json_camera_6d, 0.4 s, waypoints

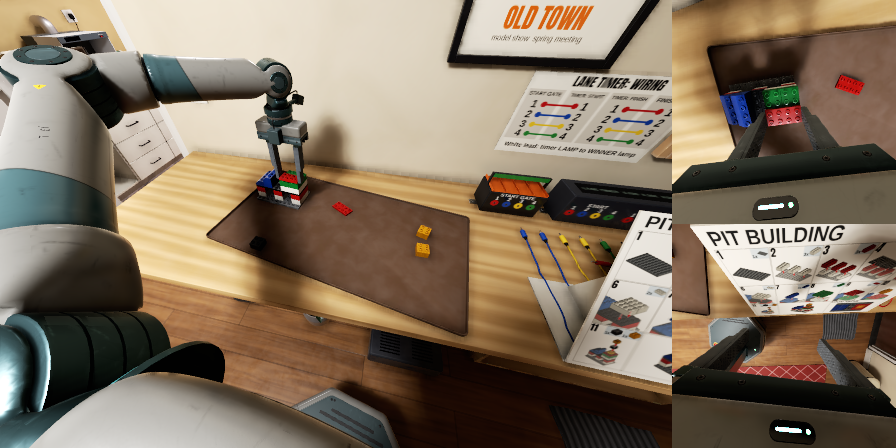R 543 114 232, 0 70 71, 92 28 -27, 128. L -142 -148 692, 0 70 72, 94 24 -24, 63. Base. Head 23 46. Camera 500, 0 -70 -71
{"right": {"position": [0.543, 0.114, 0.232], "rotation": [0.392, -0.657, 0.644, 0.920, 0.280, -0.273], "gripper": 0.128}, "left": {"position": [-0.142, -0.148, 0.692], "rotation": [0.341, -0.672, 0.657, 0.940, 0.245, -0.238], "gripper": 0.063}, "base": [0.000, 0.000, 0.000], "head": [0.403, 0.794]}

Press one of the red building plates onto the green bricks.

{"right": {"position": [0.544, 0.114, 0.232], "rotation": [0.392, -0.656, 0.646, 0.920, 0.280, -0.274], "gripper": 0.128}, "left": {"position": [-0.143, -0.134, 0.706], "rotation": [0.342, -0.670, 0.658, 0.940, 0.244, -0.239], "gripper": 0.053}, "base": [0.000, 0.000, 0.000], "head": [0.402, 0.795]}
